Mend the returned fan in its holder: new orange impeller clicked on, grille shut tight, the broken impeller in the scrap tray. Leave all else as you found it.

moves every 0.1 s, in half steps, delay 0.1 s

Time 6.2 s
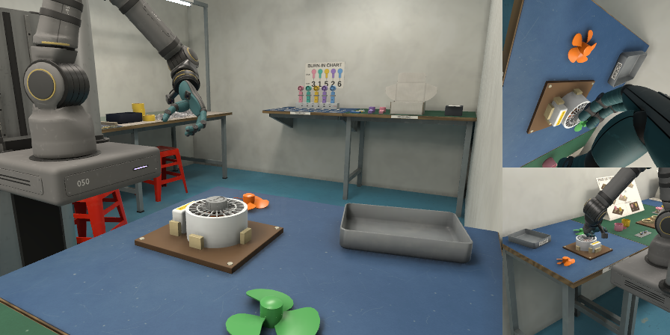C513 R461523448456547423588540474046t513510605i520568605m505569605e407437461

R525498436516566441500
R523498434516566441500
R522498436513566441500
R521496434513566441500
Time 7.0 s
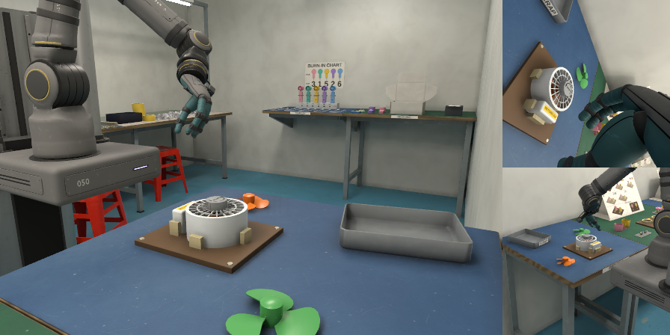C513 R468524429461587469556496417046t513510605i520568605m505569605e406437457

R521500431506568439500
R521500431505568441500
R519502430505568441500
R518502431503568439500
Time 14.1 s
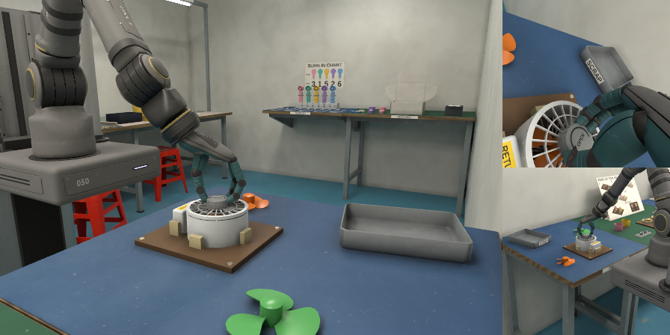C513 R486548397500600500599500511028t512519604i520558605m505560605e419448431

R503500497501390499500
R503500497500392500500
R503500497500406500500
R504500499500426500500t502516496i499493498m500493498
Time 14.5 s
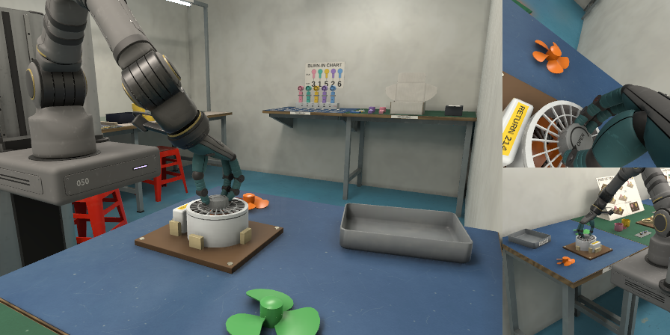C513 R486548397500600500574500567028t512519604i520558605m505560605e425455423

R504502499501454499500t501505499i499498499m500498499
Rt500499500i500501500m500501500
Rt499499500i500501500
R503500500t499499500i500502500m500502500
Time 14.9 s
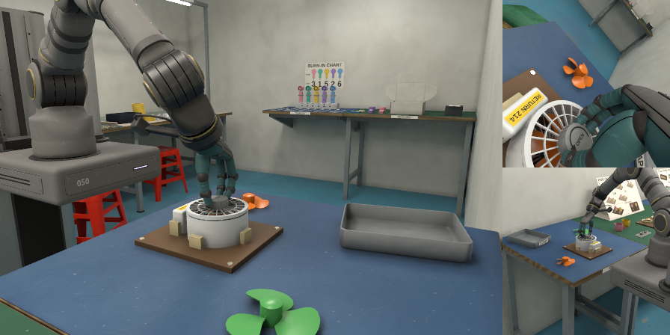C513 R486548397500600500548500588031t513517604i520559605m505561605e429461420

R503494500t499499500i500502500m500503500
R503488500500504500500t499495500i500506500m500506500
R501486499500522500500t499493499i500507500m500506500
R500486500500544500500i500506500
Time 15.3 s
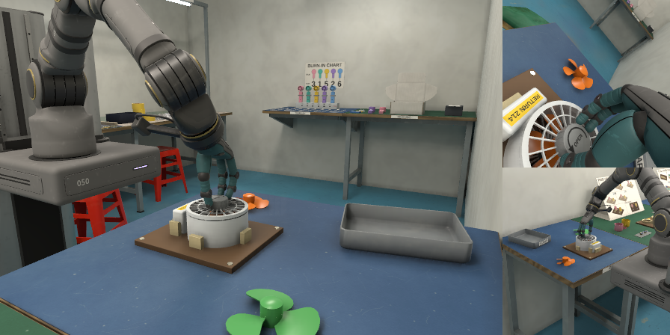C513 R486547397500600501548499588037t513514605i521562605m505564605e429461420

R499490499500578500500t500498500
R500494500500604500500
R500498500500624500500
R499498499500632500500
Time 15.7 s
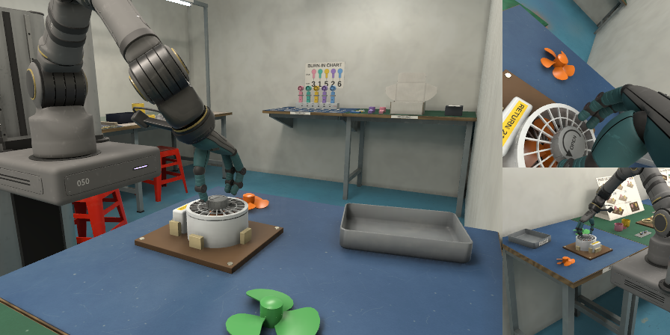C513 R486546397500600500576500565047t512509604i521568605m505568605e425454424

R496498498500634500500
R496500498501630501500
R496500498501612501500
R496500498499590501500
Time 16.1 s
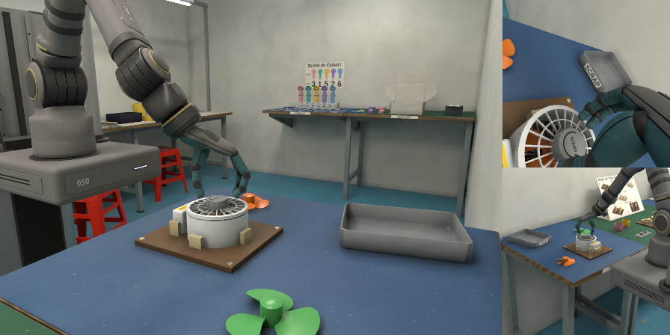C513 R486546397500600501600500497047t512509604i521568605m505568605e419446434

R499500499499574501500
R499500499499566501500
R500502500500562500500
R500500500500558500500e552510591
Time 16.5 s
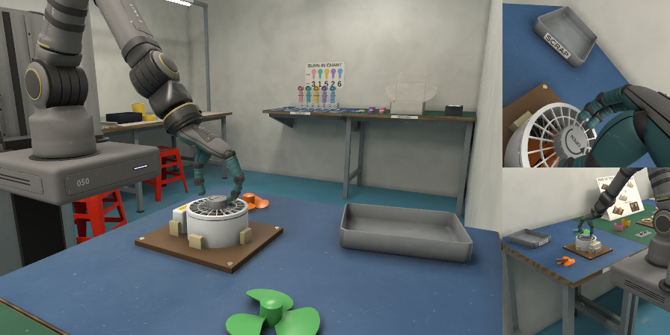C513 R486546397500600501587501451047t512509604i521568605m505568605e419443441

R501500501500554500500
R503498500499552501500
R503494497497550500500
R503494497497548500500
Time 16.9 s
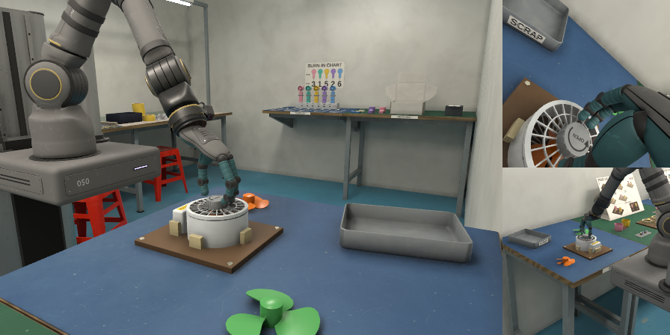C513 R485547397500600502567502426047t512509604i521568605m505568605e428446457

R503496497497544500500
R499506499499544501500e563606617
R501506499497536500500t500505500i499495500m500496500e560628614
R504506502t500506500m500495500
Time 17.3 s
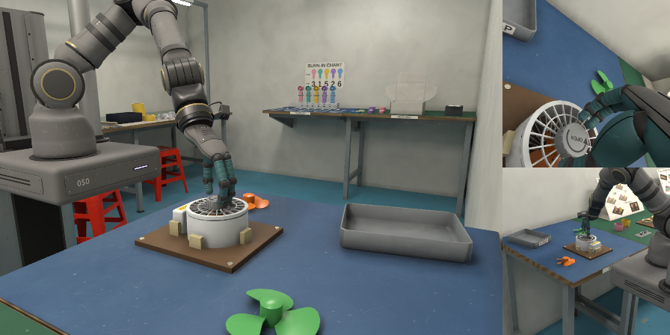C513 R485547397500600501546501411047t512509604i521568605m505568605e439457476

R506504500499510499500i500495500m500495500e521564543
Rt500505500i500495500m500495500
Rt500504500i500495500m500495500
Rt500504500i500495500m500501500
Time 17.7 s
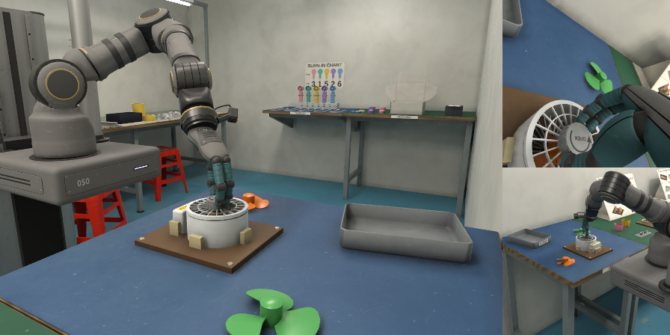C513 R486548397500600501537500407035t512515604i520562605m505563605e444471486

Rt500504500i500501500
Rt501505499i500498499m500497499
Rt501511498i499494499m500492499
Rt501509498m500493499
Rt501511498i499493499
R499500499500488500500t501513497m500493498
R499500499500472500500
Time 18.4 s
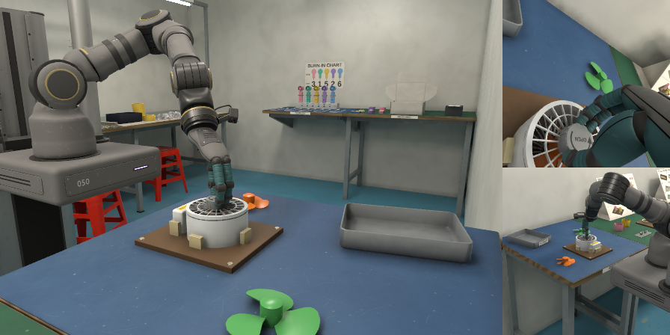C513 R486548397500600501537501407029t513519604i520559605m505561605e444471486

R499502499500448500500t501515496i499491498m500491497
R499500499500430500500
R499500499500416500500t501516496e469424403
R499498499500408500500t501519495i499490498m499490498
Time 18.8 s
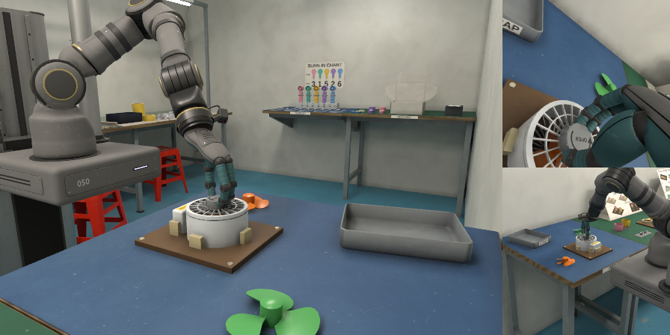C513 R486548397500600501557501418029t513519604i520559605m506561605e441460477

R501498499499404499500t501521494i499489497m499489497
R501498499500402497500
R500498497500402497500e521514437
R500498497501402499500
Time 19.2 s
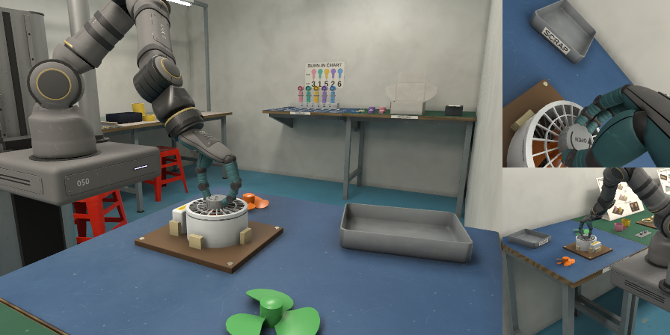C513 R486548397499600500590501457028t513519604i520558605m505560605e439455464

R500498497501402499500
R500500497501402499500
R500500497501402499500
R501500499501402499500
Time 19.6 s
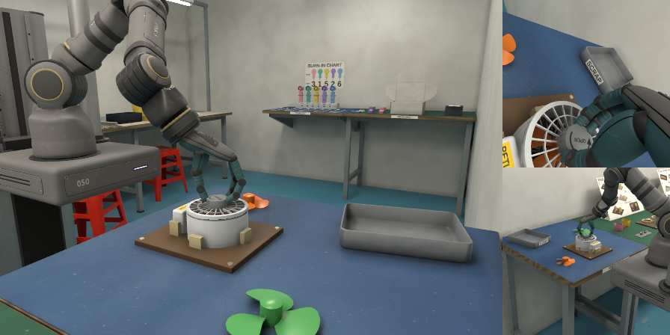C513 R486548397500600500599500511028t514518605i520558605m505559605e443458454

R501500499503412500500
R501500499503428500500
R501496499501452501500t498522493
R501490499500474500500
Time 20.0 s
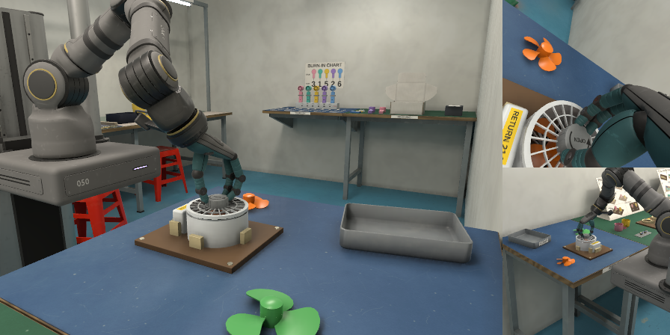C513 R486547397500600500582500557028t514518605i520558605m505559605e446464445

R500486500
R500482500
R497484500
hold
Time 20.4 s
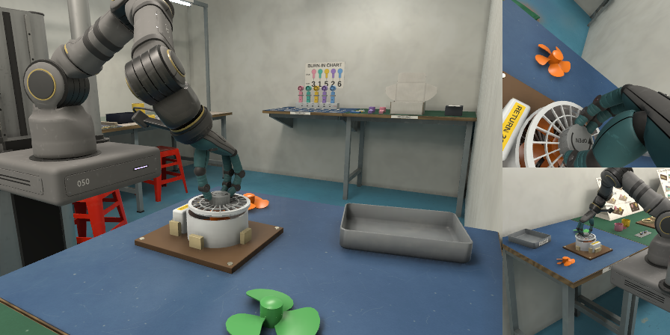C513 R486545397500600500575500566028t511519604i520558605m505560605e445464443

hold
Rt503522494
hold
hold
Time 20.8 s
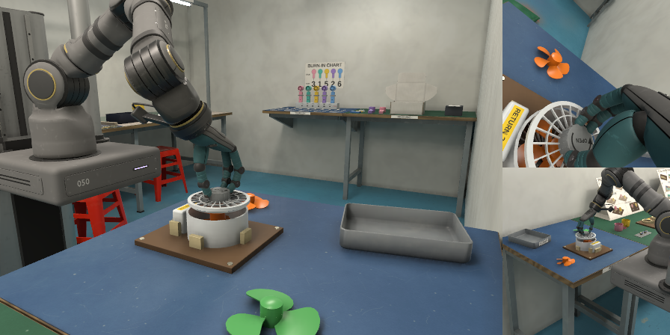C513 R486544397500600500575500566028t511519604i520558605m505560605e445464444

R499476496e498494507
R498456489497504494500e490484510
R491452467488518481500
R481464444480532467500
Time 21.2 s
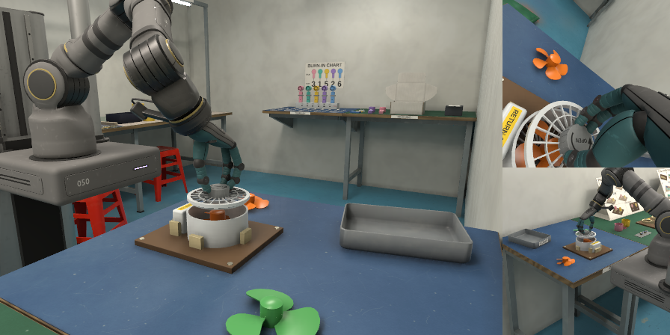C513 R486541396501600500575500566028t511519604i520558605m505560605e445463444

R473480418475544458500
R469492403475552458500
R468512387485560473500
R469530379502564490500
